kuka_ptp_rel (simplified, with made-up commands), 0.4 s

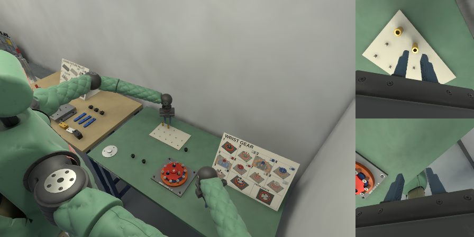R joints 83 76 -112 128 -110 68 -105, 529 -398 183, 0 0 -100, -33 -94 0, 48. L joints 70 39 -95 82 -104 71 -87, 846 241 82, 0 0 -100, 73 -68 0, 26. Torso joints 923. Base. Camera 122 -678 1159, 50 55 -67, 73 -69 -3

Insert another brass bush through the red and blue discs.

R: PTP_REL {A1 0.06, A2 0.09, A3 0.03, A4 0.14, A5 0.00, A6 0.07, A7 0.03}
L: PTP_REL {A1 -1.20, A2 -1.03, A3 -0.78, A4 -2.17, A5 -0.37, A6 -1.88, A7 -0.65}
